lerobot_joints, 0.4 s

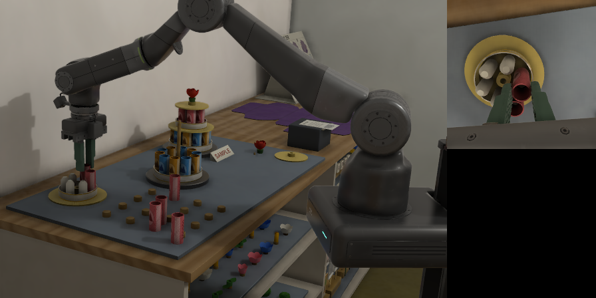R joints 20 68 44 0 68 16, 690 -304 82, -1 0 -100, -60 -80 0, 24. Torso joints 474. Base. Camera 524 1281 595, -11 -95 -28, -99 9 5
{"j1.pos": 20.3, "j2.pos": 68.2, "j3.pos": 44.1, "j4.pos": -0.2, "j5.pos": 67.8, "j6.pos": 16.4, "grip.pos": 21, "t1.pos": 474.4, "forward.pos": 0.0, "left.pos": 0.0, "turn_left.pos": 0.0}

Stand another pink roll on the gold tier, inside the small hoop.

{"j1.pos": 20.3, "j2.pos": 68.7, "j3.pos": 44.0, "j4.pos": -0.1, "j5.pos": 67.5, "j6.pos": 16.4, "grip.pos": 35, "t1.pos": 474.4, "forward.pos": 0.0, "left.pos": 0.0, "turn_left.pos": 0.0}
